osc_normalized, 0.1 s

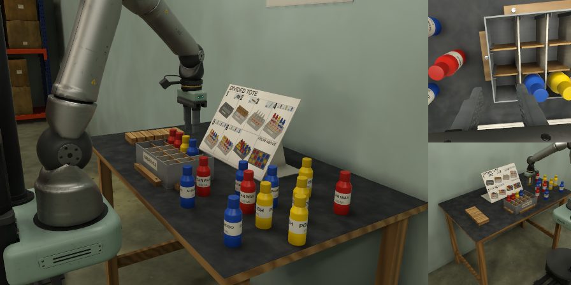R 447 166 185, 0 0 -100, 0 100 0, 42. Base. Camera -97 -867 482, 50 82 -28, 86 -52 1

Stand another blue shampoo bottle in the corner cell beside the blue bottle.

[-0.076, -0.128, -0.004, 0.000, 0.000, 0.000, 0.24, 0.000, 0.000, 0.000]
